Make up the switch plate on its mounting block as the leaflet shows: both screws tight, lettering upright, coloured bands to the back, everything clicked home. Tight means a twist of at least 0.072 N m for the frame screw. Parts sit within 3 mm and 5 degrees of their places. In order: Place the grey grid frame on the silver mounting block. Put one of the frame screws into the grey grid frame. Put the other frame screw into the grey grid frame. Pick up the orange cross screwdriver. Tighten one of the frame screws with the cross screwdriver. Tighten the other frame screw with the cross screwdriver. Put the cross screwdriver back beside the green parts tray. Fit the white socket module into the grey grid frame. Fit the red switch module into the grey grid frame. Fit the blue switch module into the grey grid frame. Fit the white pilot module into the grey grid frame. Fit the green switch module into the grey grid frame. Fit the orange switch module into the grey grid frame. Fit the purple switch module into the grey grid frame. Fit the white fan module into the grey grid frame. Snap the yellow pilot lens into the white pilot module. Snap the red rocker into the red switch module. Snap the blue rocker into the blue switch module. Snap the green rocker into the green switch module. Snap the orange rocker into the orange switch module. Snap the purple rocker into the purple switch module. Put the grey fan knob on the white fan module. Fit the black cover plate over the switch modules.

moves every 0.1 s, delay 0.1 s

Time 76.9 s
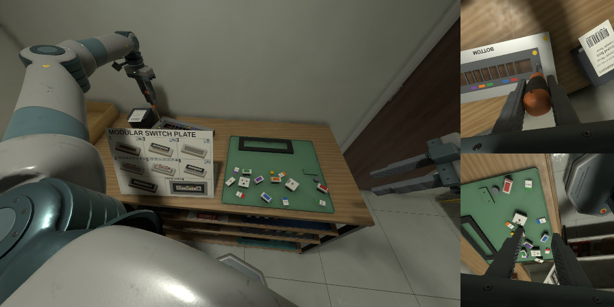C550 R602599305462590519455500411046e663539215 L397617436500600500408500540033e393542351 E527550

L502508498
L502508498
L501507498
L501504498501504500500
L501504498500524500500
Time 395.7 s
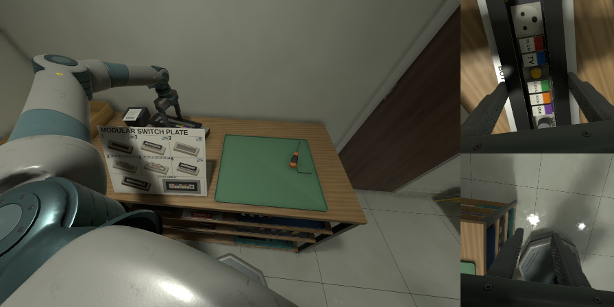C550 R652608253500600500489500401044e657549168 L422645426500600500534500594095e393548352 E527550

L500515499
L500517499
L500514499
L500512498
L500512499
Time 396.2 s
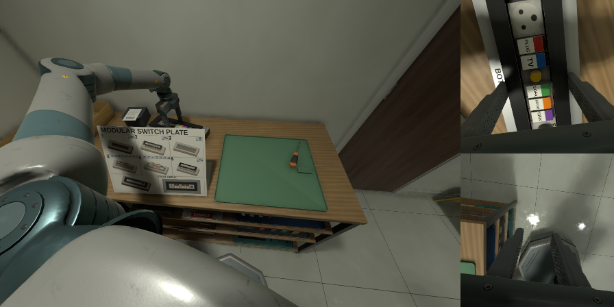C550 R652608253500600500489500401044e657549167 L422650426500600500534500594095e394550352 E527550

L500513499
L500514499
L500514499
L500514499
L500513499
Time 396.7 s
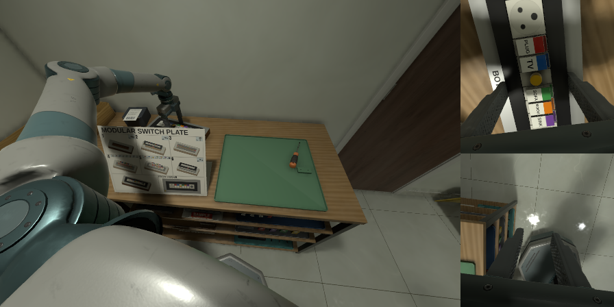C550 R652608253500600501489501401044e657549168 L422653427500600500534500594095e395552354 E527550

L500506499
L499498499
L499497499
hold
L500496499
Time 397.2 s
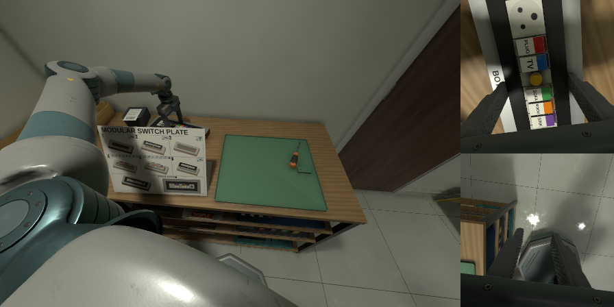C550 R652608253500600500489500401044e657549168 L422653427500600500534500594095e395552353 E527550

hold
hold
L500498499
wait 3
L500499499500500500513
hold
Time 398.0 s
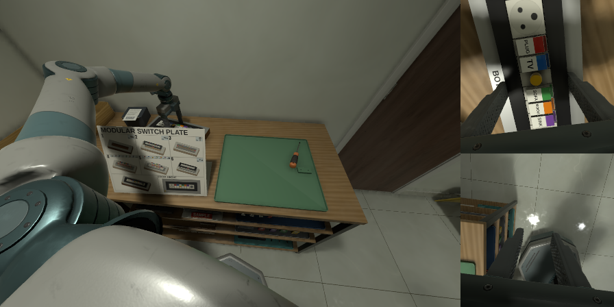C550 R652608253500600501489500401044e657549167 L422653426500600500534500594095e394552353 E527550

hold
L499499498
hold
L499491499
L500481499
L500464499
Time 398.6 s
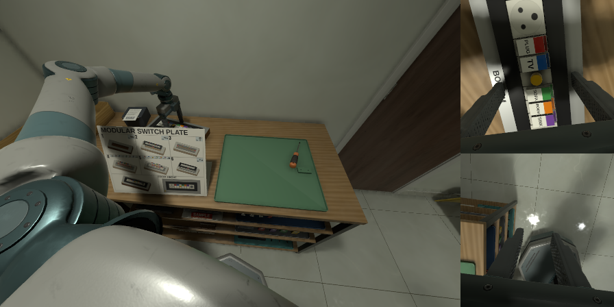C550 R652608253500600500489500401044e657549167 L422652426500600500534500594108e394551352 E527550

L498450499
L492437498
L484431496
L474433493
L465439492
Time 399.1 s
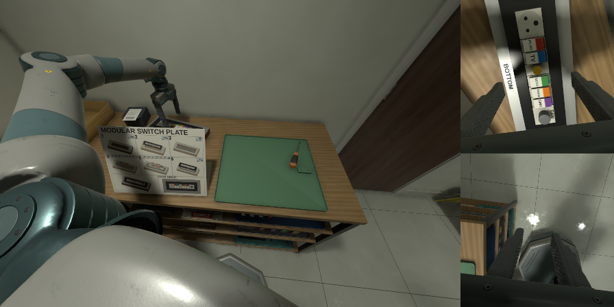C550 R652608253500600500489500401044e657549168 L420634426500600500534500594108e389544349 E527550

L465451491
L470464493
L480478495
L490488497
hold
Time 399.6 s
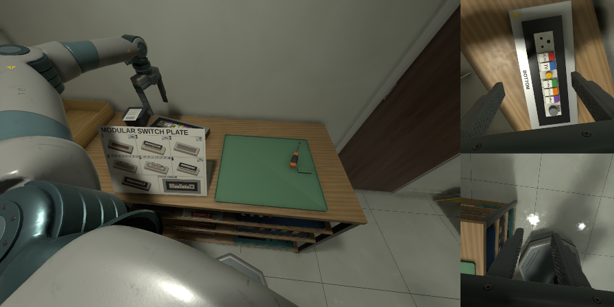C550 R652608253500600501489500401044e657549168 L409616424500600500534500594108e382540343 E527550

L499497499
hold
hold
hold
hold
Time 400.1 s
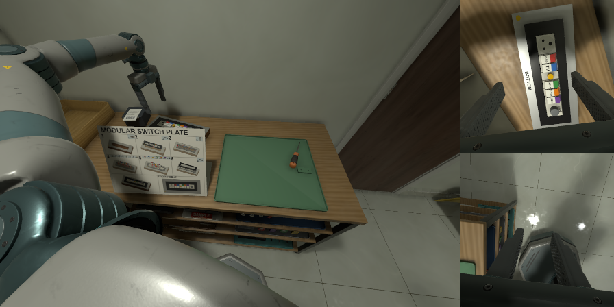C550 R652608253500600500489500401044e657549168 L408615424500600500534500594108e381540343 E527550

hold
hold
hold
hold
hold
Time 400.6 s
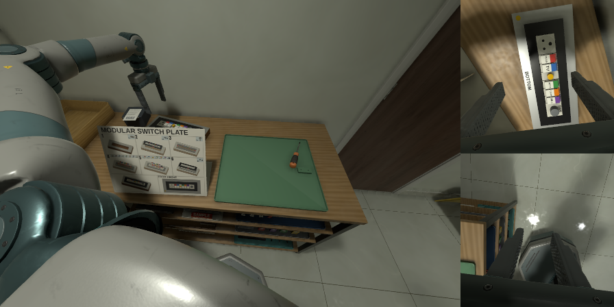C550 R652608253500600500489500401044e657549168 L408615424500600500534500594108e381540343 E527550

done
